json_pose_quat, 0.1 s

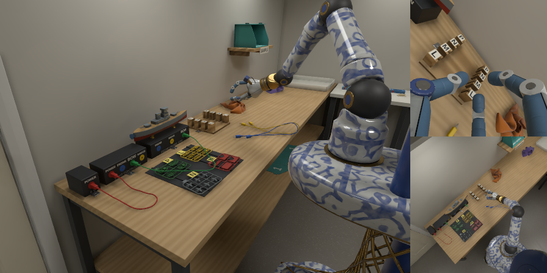R 612 -281 185, 89 10 -44, 25 -92 30, 30, tips 0 -24 146, 20 11 146, -20 11 146. Base. Camera 49 826 514, 51 -76 -41, -83 -55 0
{"arm": {"position": [0.612, -0.281, 0.185], "rotation": [0.061, 0.826, 0.190, 0.527], "gripper": 0.030, "thumb": [0.000, -0.024, 0.146], "index": [0.020, 0.011, 0.146], "middle": [-0.020, 0.011, 0.146]}, "base": [0.000, 0.000, 0.000]}

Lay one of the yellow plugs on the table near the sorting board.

{"arm": {"position": [0.571, -0.327, 0.136], "rotation": [0.082, 0.850, 0.210, 0.477], "index": [0.019, 0.010, 0.146], "middle": [-0.020, 0.012, 0.146]}}
